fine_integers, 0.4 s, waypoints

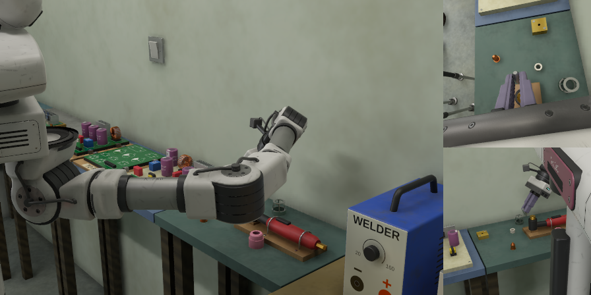R 740 173 937, -23 56 -79, 93 36 -1, 10. Camera 139 -1044 1467, 38 87 -31, 91 -41 -2
73976,17330,93746,-14434,-21106,-4803,1016

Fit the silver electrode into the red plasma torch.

75094,14505,93960,-12762,-18647,-6538,874
